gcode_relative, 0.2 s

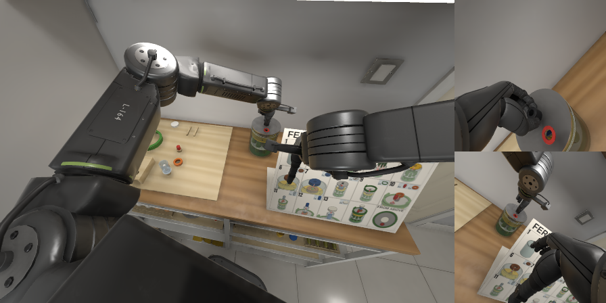R 402 -30 1106, 0 0 -100, 100 0 0, 81, tips 13 -10 103, 18 89 104, 3 90 105, -11 90 102, -24 88 86. L 644 86 1031, 3 0 -100, -99 -11 -3, 13, tips 12 -26 104, 20 -52 105, 4 -51 105, -8 -36 47, -18 -35 43. Base. Head 24 49. Camera 125 32 1423, 59 27 -76, 41 -91 0

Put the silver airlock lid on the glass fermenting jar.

T2 G91 G1 X-0.4 Y-0.1 Z-1.3 A0.0 B0.0 C0.0 S0.0
